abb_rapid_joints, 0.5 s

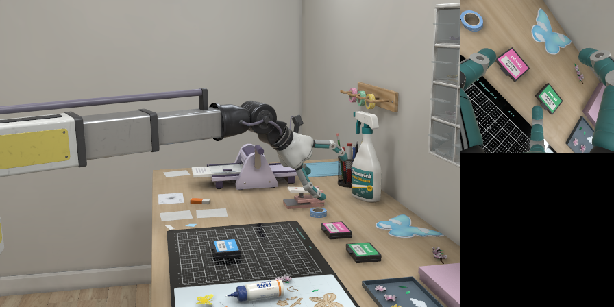R joints 70 129 129 1 -41 84, 355 -830 177, 27 -71 -65, -91 -41 6, 112, tips 0 -64 147, 55 32 147, -55 32 147. Torso joints 608. Camera -968 -439 548, 97 -12 -22, -13 -99 -3
MoveAbsJ [70.0,129.2,129.2,1.1,-40.8,83.6], vmax, fine, tool0;
g_MoveTo 111.7;
Set_thumb [0.0,-63.6,146.7];
Set_index [55.3,32.1,147.2];
Set_middle [-55.4,32.1,147.2];
Set_torso [607.9];

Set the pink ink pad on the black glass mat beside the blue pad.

MoveAbsJ [70.0,128.1,128.1,1.2,-39.9,83.5], vmax, fine, tool0;
g_MoveTo 112.2;
Set_thumb [0.0,-62.9,147.4];
Set_index [55.6,32.4,147.1];
Set_middle [-55.6,32.4,147.1];
Set_torso [570.4];
